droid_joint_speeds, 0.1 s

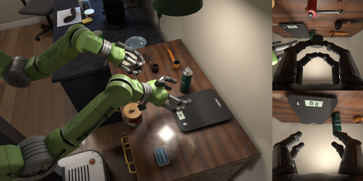R joints -19 -14 53 75 150 68 84, 656 -46 148, 83 11 -55, -13 99 1, 84, tips 18 -50 146, 18 50 147, -18 50 146, -18 -50 146. L joints -12 -41 75 88 149 86 72, 557 122 186, 76 -6 -65, 8 100 0, 28, tips 18 21 147, 18 -23 147, -18 -6 142, -18 6 142. Torso joints 782. Camera 439 -445 722, 10 63 -77, 96 -25 -8

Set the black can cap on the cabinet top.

[0.17, -0.12, 0.17, 0.12, 0.00, 0.39, -0.27, 0.33, 0.000, 0.000, 0.000, 0.000, 0.000, 0.000, 0.000, 0.000, 0.000, 0.000, 0.000, 0.000, -0.48, -0.65, -0.32, 0.73, -0.50, -0.17, 0.74, 0.90, 0.000, 0.000, 0.000, 0.000, 0.000, 0.000, 0.000, 0.000, 0.000, 0.000, 0.000, 0.000, 0.000]
